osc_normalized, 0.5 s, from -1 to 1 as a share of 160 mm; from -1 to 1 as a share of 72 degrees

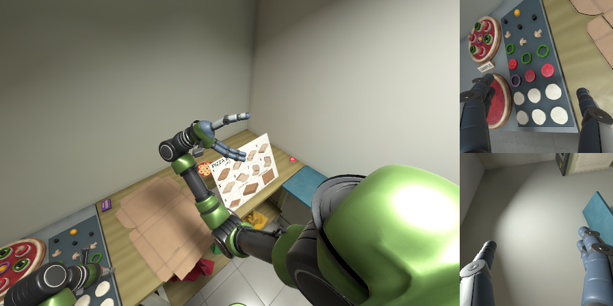R 415 -288 1408, -66 -75 -1, 2 -1 -100, 126, tips 0 -75 146, 12 74 147, -12 74 147. L 501 288 1001, 46 34 -82, -19 -87 -46, 126, tips 0 75 145, 12 -74 147, -12 -74 147. Base. Head -33 41. Camera 105 -44 1699, 63 -41 -66, -54 -84 0

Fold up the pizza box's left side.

[0.607, 0.163, -0.346, -0.243, 0.497, 0.304, -1.00, 0.000, 0.000, 0.000, 0.000, 0.000, 0.000, 0.000, 0.000, 0.000, 0.001, -0.239, -0.060, -0.054, 0.055, 0.086, -1.00, 0.000, 0.000, 0.000, 0.000, 0.000, 0.000, 0.000, 0.000, 0.000, 0.000, 0.000, 0.000, 0.000, 0.000]
